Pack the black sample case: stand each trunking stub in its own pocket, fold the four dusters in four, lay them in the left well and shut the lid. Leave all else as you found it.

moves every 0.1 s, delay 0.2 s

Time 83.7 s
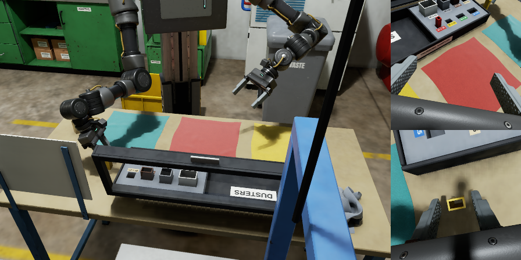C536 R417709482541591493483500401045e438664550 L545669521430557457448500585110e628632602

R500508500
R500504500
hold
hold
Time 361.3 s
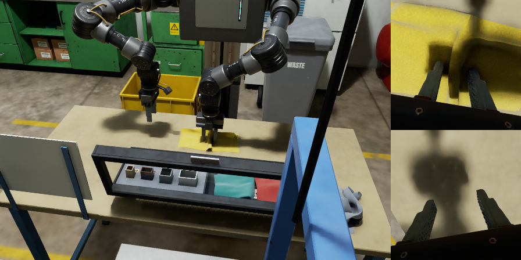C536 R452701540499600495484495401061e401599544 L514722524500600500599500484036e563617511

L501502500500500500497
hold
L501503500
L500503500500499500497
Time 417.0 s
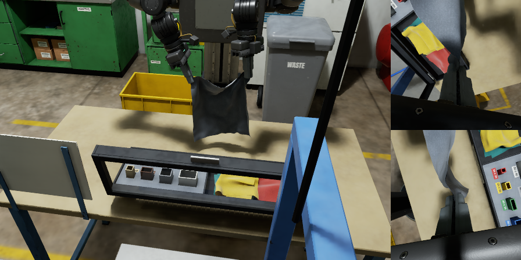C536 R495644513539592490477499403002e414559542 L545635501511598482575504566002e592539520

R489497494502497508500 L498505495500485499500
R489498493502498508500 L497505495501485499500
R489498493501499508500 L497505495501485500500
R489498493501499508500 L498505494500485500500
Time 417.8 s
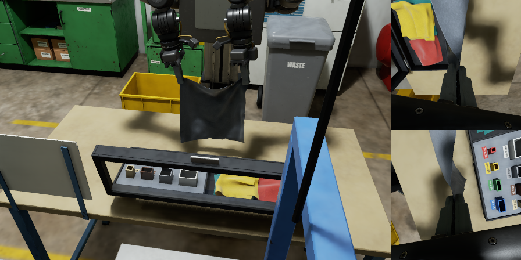C536 R486642507518598496482500402002e424552540 L543639497518598491541501591002e584545517

R491498493501499506500 L497505495500488500500e492501501
R492499495501499506500 L498503496500490500500e491496503
R494499497501499505500 L498501497500492500500e492496503
R496499498 L499501498501494500500
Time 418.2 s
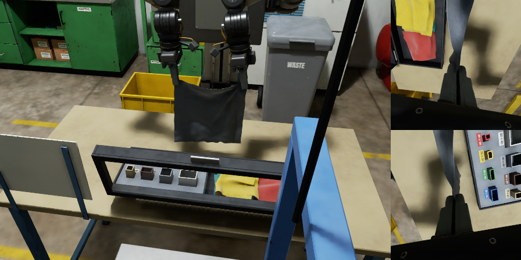C536 R482642504508600499484500401002e429549539 L542641494520598495523500597002e581546516

R497500498500500502500 L500502499501496500500
L500501499500498500500
hold
hold
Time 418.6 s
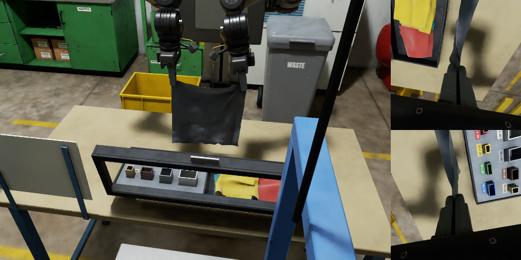C536 R480642503503600499484500401002e431548538 L542642494520598497515500599002e580546516

hold
hold
hold
hold
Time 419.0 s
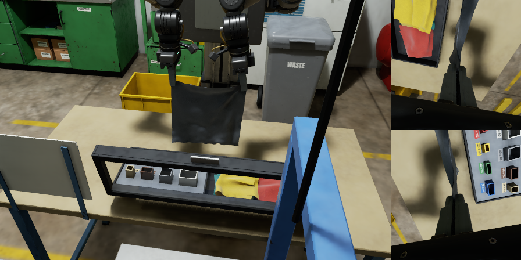C536 R480642503503600499484500401002e431548538 L541641494520598497515500599002e580546516

hold
hold
hold
hold
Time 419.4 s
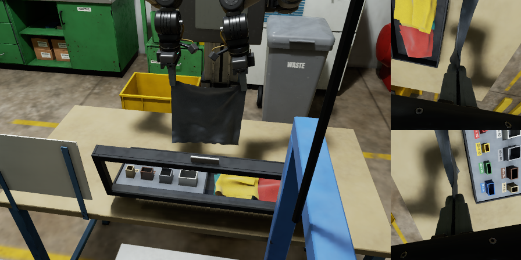C536 R480642503503600499484500401002e431548538 L542642494520598497515500599002e580546516

hold
hold
hold
hold
hold
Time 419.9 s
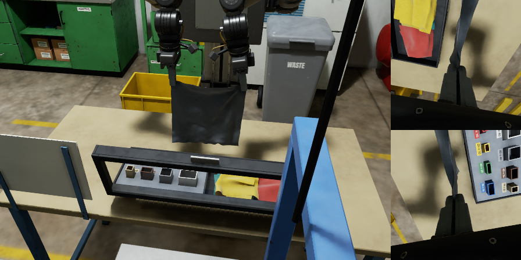C536 R480642503503600499484500401002e431548538 L541641494520598497515500599002e580546516

hold
R500501501 L500501501
R500503503 L500503503
R501506505 L501506505
R501508507e500501500 L502508506
R501510508 L502510508
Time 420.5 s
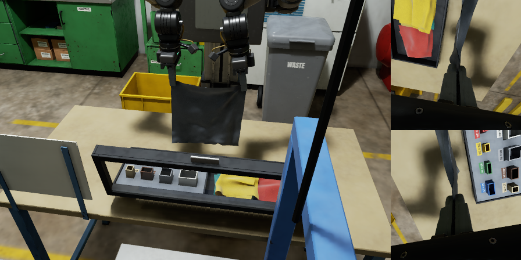C536 R480642504503600499484500401002e431549538 L542642494520598497515500599002e580547516

R501512509 L503512509
R501513510 L503513510
R501514511 L502514511
R502514512 L502515512
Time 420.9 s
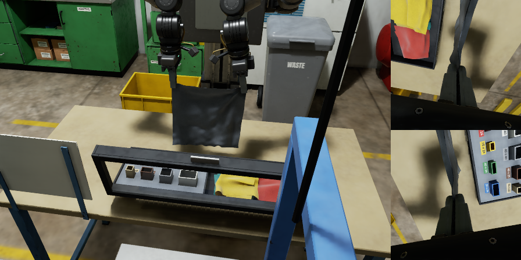C536 R480647507503600499484500401002e430551537 L543647498520598497515500599002e581549514

R502515512 L502515512
R502515513 L502516512
R502516513 L502516513
R502516513 L502516514e498507497
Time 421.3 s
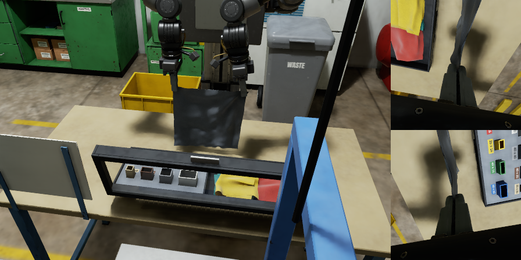C536 R481653512503600499484500401002e429555536 L543653502520598497515500599002e581553512

R502516514499500500500 L502516514
R502516515 L503516515499500500500
R502516516498499500500 L503516516498500501500
R503516516 L503516516
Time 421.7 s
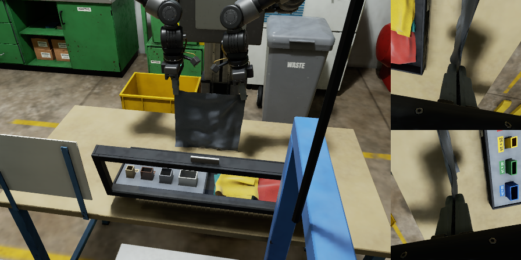C536 R482660518503600498484499401002e429559534 L544660508520598497515500599002e580557511

R503516516498500501500e507507494 L503516515498500500500
R503516516 L503516516
R503516516499500500500 L502516516499500500500
R502516516499500500500 L502515516
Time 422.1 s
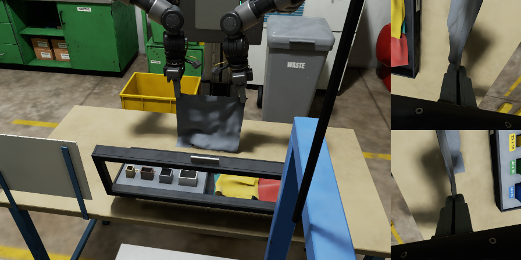C536 R483667524503600496484496401002e431563531 L545667515520598494515503599002e578562509

R502515515 L502515516
R502514515 L503515515
R503514515501499500500 L503515515
R503514516502500500500 L503514515501500500500
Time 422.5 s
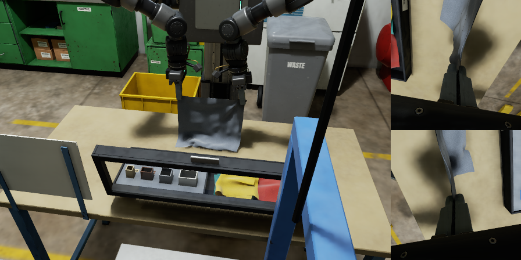C536 R484673531502600495484495401002e434568529 L546673521520598493515504599002e575567508

R502514516502500500500 L502514516502500500500e492511499
R502514516 L502514516
R502514515502499499500 L502513516502499500500
R502513514 L502512514
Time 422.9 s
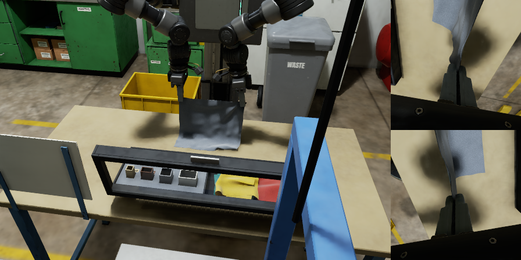C536 R485679537502600497484497401002e436574526 L547679527520598495516502599002e572572507

R502510511501500500500 L502511511
R502508509 L502508508501500499500
R501505505501500500500 L502504506
R501502503 L501502503
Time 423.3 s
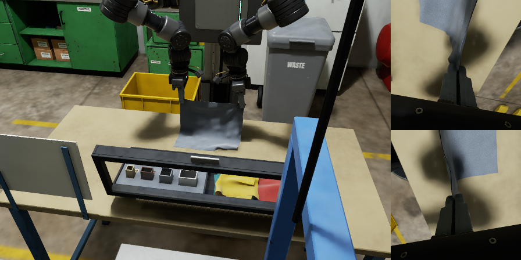C536 R486685543503600499484499401002e438579525 L548685533520598497515500599002e570577507

hold
hold
hold
R500500500
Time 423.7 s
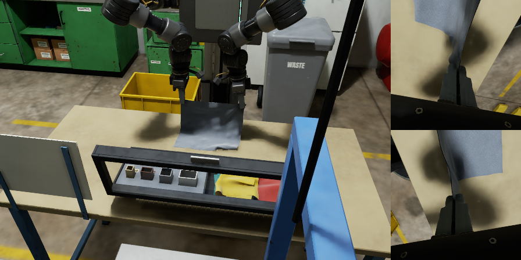C536 R486685543503600500484500401002e438580525 L548685534521598497515500599002e570578507

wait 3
R499498498 L500498498
R499495496e499493502 L499495496
R499492492e498488503 L499492492
R498488489 L498489489
R498485486 L498485486
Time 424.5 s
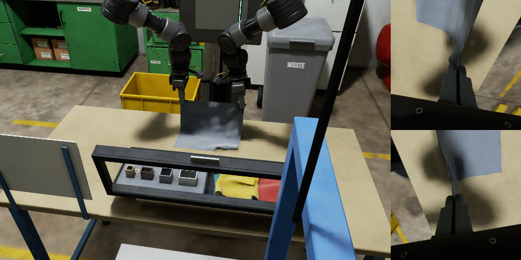C536 R485684542503600500484500401002e437578525 L548684533521598497515500599002e571576507

R498483483 L497483483
R497483482 L497482482
R497482482 L497482482
R497481482 L497482482
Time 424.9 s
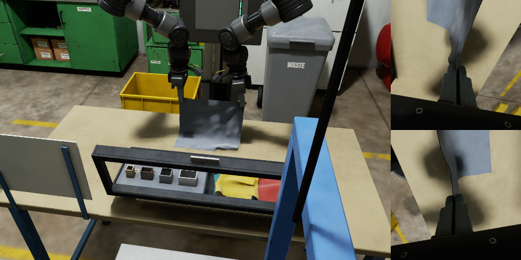C536 R484677535503600500484500401002e434571528 L547677525521598497515500599002e575570507

R497481482 L497481483
R497480482 L497480482e507481504
R498480483 L498480482e506481505
R497480483 L498480482
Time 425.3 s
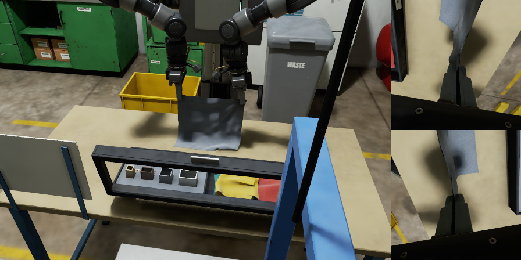C536 R483670528503600500484500401002e431565531 L546670519520598497515500599002e578563509

R497480483 L497480483
R497479482 L497479483
R498480482e499483507 L497480483
R498481483 L497481483
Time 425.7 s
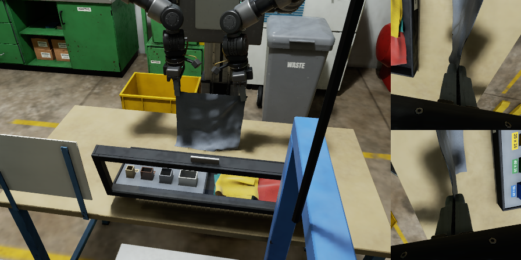C536 R482660520503600500484500401002e429559534 L545660511521598497515500599002e580556511

R498482485 L498482484
R498484486 L498483485
R498485485 L498485486
R497485485 L498485486
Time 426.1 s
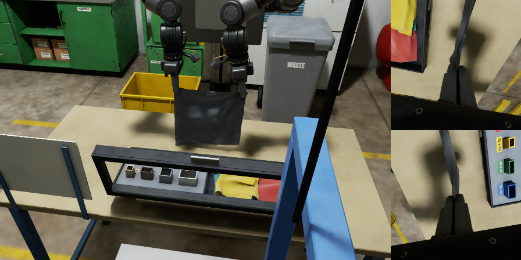C536 R481653513503600500484500401002e429554536 L544653504520598497515500599002e581552513

R497485486 L498485486
R498486487 L498486487
R499487488 L498487488
R499488489 L498489489
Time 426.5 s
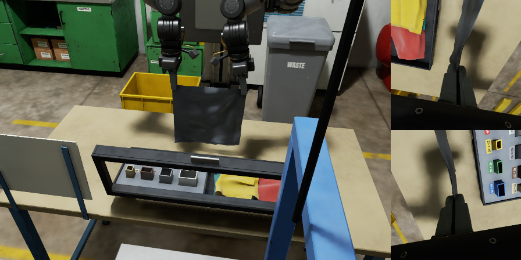C536 R480648508503600500484500401002e430551537 L543647499520598497515500599002e581549515

R498490491 L498490490
R498492492 L499492492
R499494494 L499494494
R500496495 L499496495
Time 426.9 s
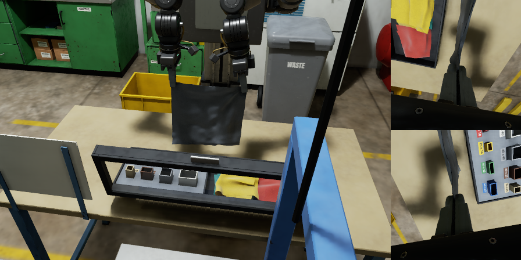C536 R479643503503600500485500401002e431549538 L542643494521598497515500599002e580547516

R500497497 L500497497
L500498499
hold
hold
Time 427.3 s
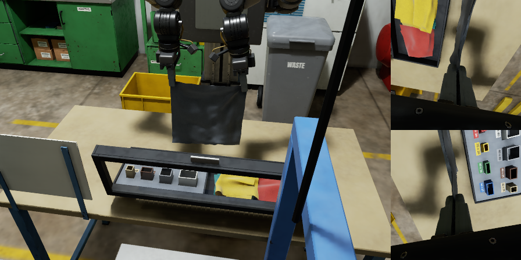C536 R479641502503600500485500401002e432548538 L542641492521598497515500599002e580547516

hold
hold
hold
R500500500
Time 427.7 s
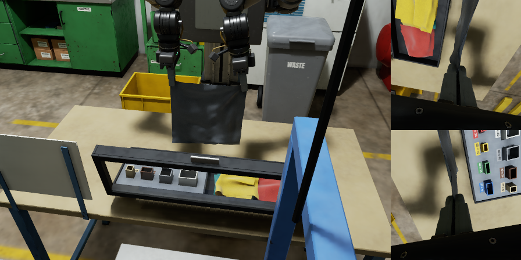C536 R479641502503600499484500401002e432548538 L542641492521598497515500599002e579547516

hold
hold
hold
hold
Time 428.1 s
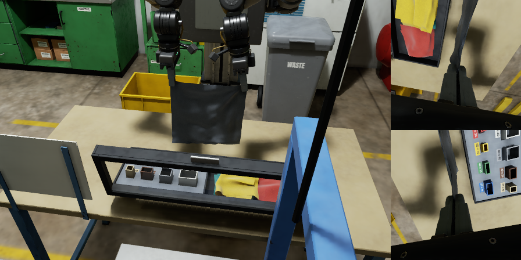C536 R479641502503600499484500401002e432548538 L542641492521598497515500599002e579547516

hold
R501501506 L501501505e501497501
R502503512 L502503512e504497501
R503505519 L503505520e507498500
R504506525 L504506525e508500499
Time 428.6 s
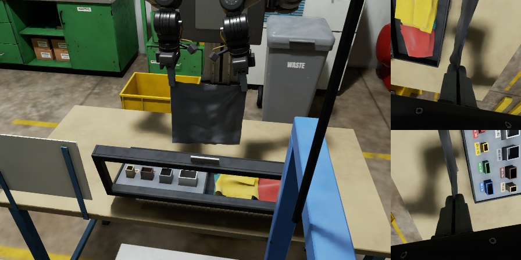C536 R480642503503600499484500401002e431548538 L542642493521598497515500599002e580546516

R504506527 L505507527e507500499
R504507527 L505507527
R504507527e497499502 L504507527
R504507527e499497502 L504507526
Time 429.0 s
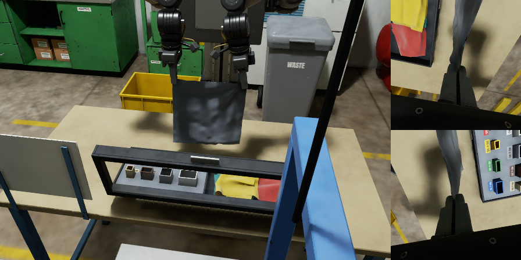C536 R481644513503600499484499401002e428549539 L544644504521598497515500599002e583546516

R504507527 L504507527
R505508528 L505508528
R505508528 L505508528
R505508528 L505509528
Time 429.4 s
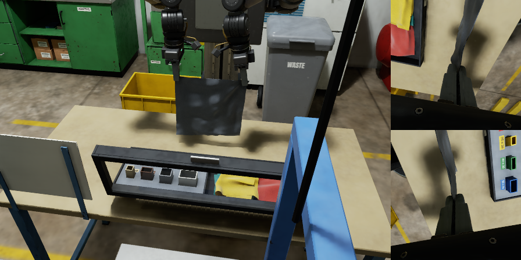C536 R483648526503600499484500401002e428548539 L545648516520598497515500599002e583547515

R505509528 L505509529
R504509528 L504509528e492502500
R504509525 L504509525
R503509519 L503509518
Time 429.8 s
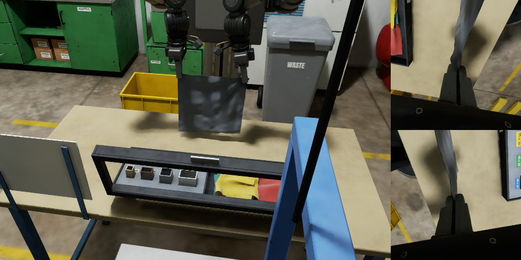C536 R485651536503600499484500401002e430550538 L547651527520598497515500599002e581548515

R501512505 L501512504
R499514490 L499514490
R497515481 L497515481
R496515478e497513495 L496515478
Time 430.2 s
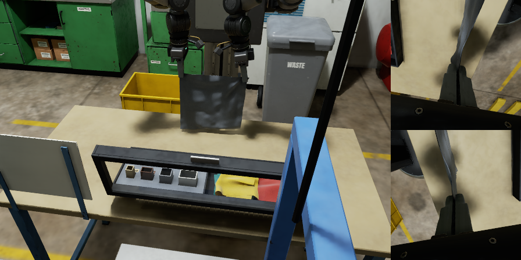C536 R485656542503600499485500401002e432554535 L548656532521598497515500599002e579552513

R496515479e498512495 L496515479
R497514480 L497514480
R497515482 L498515482
R497516483 L497515483
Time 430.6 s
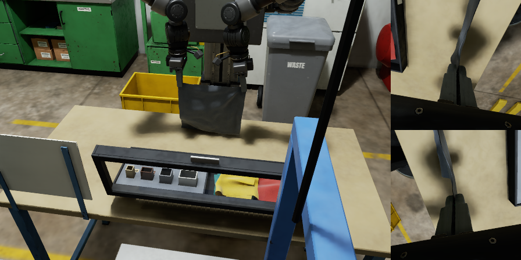C536 R484662533503600500484501401002e431559533 L546662523521598498515499599002e579558510

R497516484 L497516483
R497516484 L497516483
R498516484 L497516485
R498516485 L497516485
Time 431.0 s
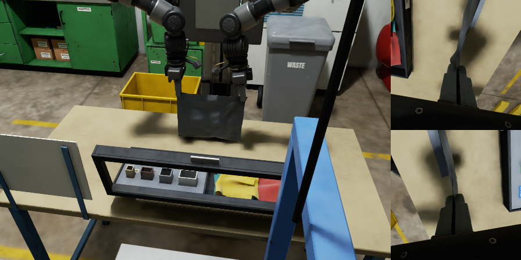C536 R483669525503600500484500401002e430566531 L545668516521598497515499599002e579564508

R498515486 L498516486
R498516487 L498516486
R498516486 L498516487e496511498
R497516487 L498516487e497510498
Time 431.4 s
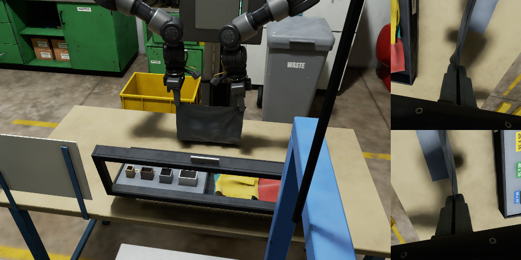C536 R482675519503600500484500401002e430572529 L544675510521598497515499599002e578570507

R497516487 L498516487e496512498
R498515488 L498515487e496512498
R499512490 L498512490
R499509492 L499509493
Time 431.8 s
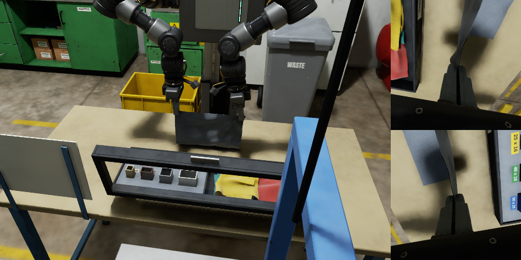C536 R481682514503600500484500401002e431577527 L544682504521598497515499599002e576575506

R500505496 L500504496
R500501499
L500500500
hold
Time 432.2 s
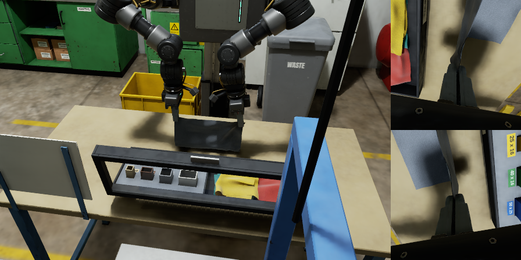C536 R481685511503600500484500401002e432579527 L543685501521598497515500599002e575577506

hold
hold
hold
hold
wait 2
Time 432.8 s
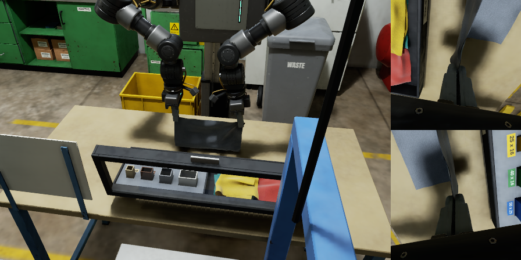C536 R481685511503600499484500401002e432579527 L543685501521598497515500599002e575577506

R500502502498500500500 L500501502498500501500
R500503504496500500500 L500503505496501501500
R501506508493500501500 L500506508494501501500
R501507511491500502500e504502498 L501508511492502501500e499509499
R501508514491500502500e506503497 L501508514491502501500e500515498
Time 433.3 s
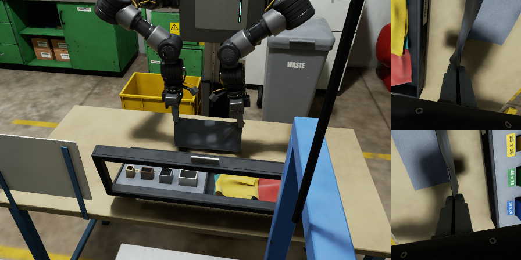C536 R481687512503600494484494401002e431580527 L543687503519598492516505599002e575578506

R502508515491500501500 L502507515491502502500
R502508515491500501500e503515497 L501508515491502502500
R501509515492500501500e502521497 L501509515492502501500
R501510515492500501500e507519496 L501510515493501501500
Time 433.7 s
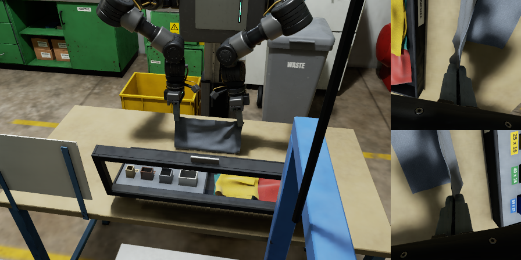C536 R481690518501598481484481403002e433583526 L544690509517596479518518597002e573583505

R501511515493500501500e513517494 L501511515493501501500
R501511514493500502500e517517493 L501512514493501501500
R501512514493501502500e518522495 L502512514493502501500
R502512513494501501500 L501512513494502501500
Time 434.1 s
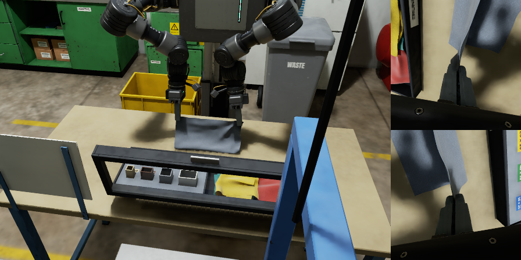C536 R481695524499596471484471405002e437591524 L544695515515594469520528594002e566588507

R501514512495500501500 L501513512494501500500
R500514510495500501500 L500514510495501500500
R500515509495500501500 L500515509495501501500
R501516508495500501500 L501516509496501501500
